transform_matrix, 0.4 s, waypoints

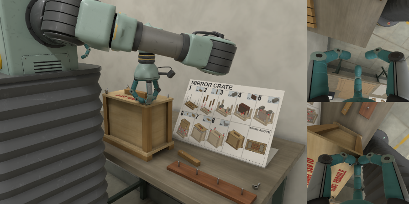R 359 -137 1029, 0 3 -100, -100 4 0, 10, tips 0 -15 132, 10 4 131, -12 6 132. L 403 420 1159, 0 0 -100, -66 -75 0, 37, tips 0 27 133, 23 -13 132, -23 -13 132. Base. Camera -227 -738 1261, 70 67 -26, 69 -72 -1
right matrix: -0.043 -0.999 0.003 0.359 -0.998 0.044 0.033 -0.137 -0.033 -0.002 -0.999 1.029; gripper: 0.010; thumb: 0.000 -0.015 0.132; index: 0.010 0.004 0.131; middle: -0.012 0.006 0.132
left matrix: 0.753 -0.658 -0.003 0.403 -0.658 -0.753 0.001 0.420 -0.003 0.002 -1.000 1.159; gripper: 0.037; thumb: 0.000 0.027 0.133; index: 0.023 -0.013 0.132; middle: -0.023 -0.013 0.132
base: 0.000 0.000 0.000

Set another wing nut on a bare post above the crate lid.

right matrix: -0.867 -0.498 0.028 0.358 -0.498 0.867 0.014 -0.135 -0.032 -0.002 -0.999 1.028; gripper: 0.000; thumb: 0.000 -0.011 0.129; index: 0.009 0.005 0.131; middle: -0.009 0.002 0.130
left matrix: 0.753 -0.658 -0.004 0.404 -0.658 -0.753 0.001 0.420 -0.004 0.002 -1.000 1.158; thumb: 0.000 0.028 0.133
base: 0.000 0.000 0.001
